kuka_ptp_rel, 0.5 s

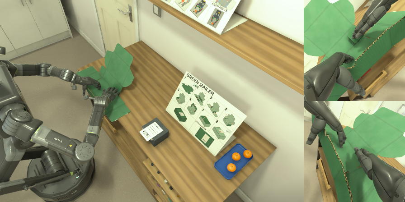R joints 49 47 -53 106 64 -51 10, 501 -127 833, 3 23 -97, 77 62 17, 29, tips 55 104 74, 27 143 97, 5 153 102, -18 145 97, -40 123 85. L joints 51 23 -62 115 21 -91 56, 460 23 834, 5 -1 -100, -97 22 -5, 96, tips 15 12 123, 21 -104 125, 4 -107 125, -12 -106 121, -27 -102 104. Torso joints 250. Base. Camera 204 -1021 1932, 38 51 -78, 80 -60 0

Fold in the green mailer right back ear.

R: PTP_REL {A1 -1.73, A2 8.27, A3 2.47, A4 0.74, A5 15.28, A6 1.30, A7 -15.81}
R: GRIP(29.4)
